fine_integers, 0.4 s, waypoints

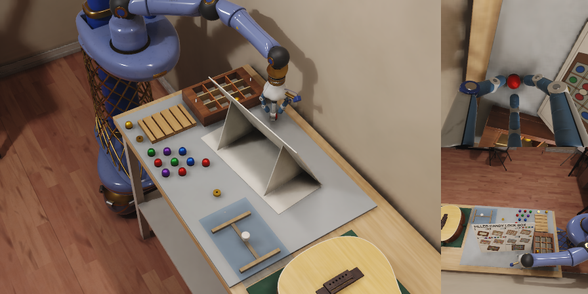R 620 297 42, 0 1 -100, -19 -98 -1, 36, tips 0 -26 147, 23 13 147, -23 13 147. Base. Camera 1756 -648 1441, -57 36 -73, 53 85 0
62009,29670,4191,-31213,3003,-37,3612,0,-2592,14675,2274,1309,14666,-2255,1297,14685,0,0,0

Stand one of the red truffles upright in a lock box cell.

62147,29930,3393,-31203,3003,-41,2622,0,-2356,14562,2047,1193,14556,-1929,1180,14575,2,10,-2
